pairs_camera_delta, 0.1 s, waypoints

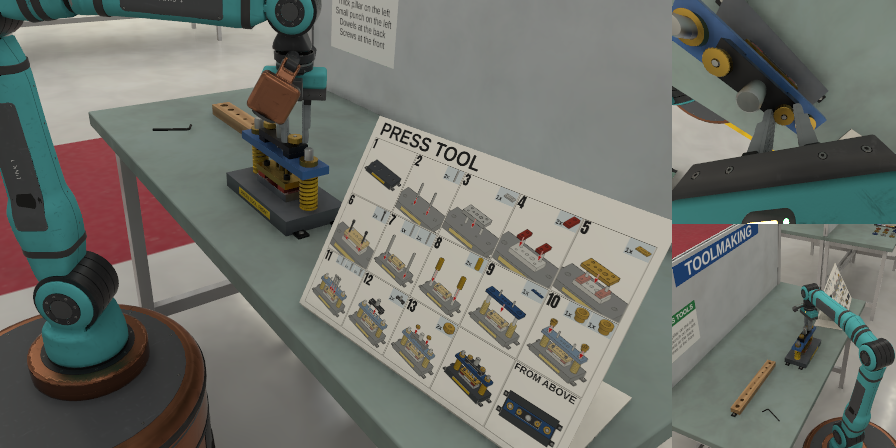R -75 -162 1115, -2 88 48, 100 3 0, 26. Base. Camera 1418, 3 -88 -48

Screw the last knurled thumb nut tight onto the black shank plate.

position x=+0 y=+0 z=+0 rotation rx=-1.4 ry=+41.6 rz=+22.8 grip=-12 | base forward=+0 left=+0 turn_left=+0.0
